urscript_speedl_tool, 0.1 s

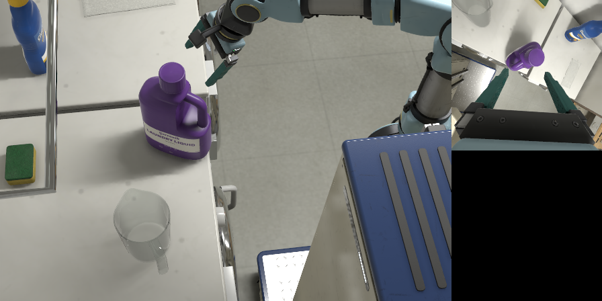R -38 1047 807, -38 91 13, -47 -31 82, 78. Camera 1402, 1 87 50, 100 -1 0

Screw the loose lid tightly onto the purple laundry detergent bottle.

speedl(in_tool([-0.020, -0.026, -0.027, -0.02, 0.09, -0.01]), a=5)
rq_move(6)
